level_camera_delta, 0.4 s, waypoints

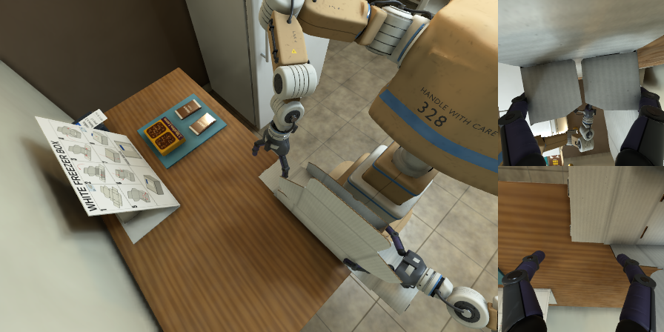R 11 658 335, -20 97 -17, 66 0 -75, 115, tips 0 -66 146, 0 66 146. L 277 702 104, -64 38 66, -74 -12 -66, 126, tips 0 86 137, 0 -80 141. Base. Camera 1574, -7 89 45, 100 8 0

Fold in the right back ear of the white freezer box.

R490519514t500500500i500500500 L500500500500500500500t500476509i500539508 B500500500
